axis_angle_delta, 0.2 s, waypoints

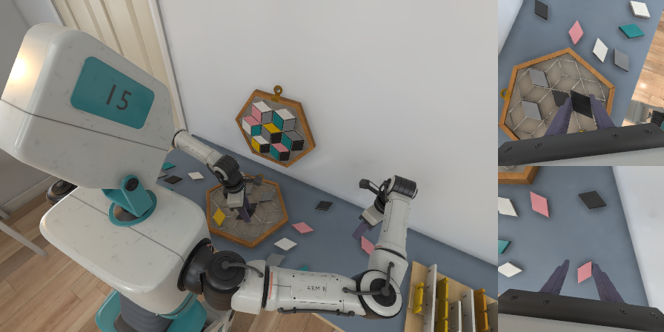R 470 -546 78, 2 4 -100, 84 -54 0, 58. L 349 -142 81, 10 -22 -97, -91 -41 0, 43. Base. Camera -75 -358 834, 62 31 -72, 45 -89 0

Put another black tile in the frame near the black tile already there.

right position: -0.2 -3.2 -1.6; rotation: -0.22 0.08 0.97 6.2
left position: -1.7 -3.0 -1.1; rotation: -0.03 0.03 1.00 6.3; gripper: 3.3
base: 0.0 0.0 0.0
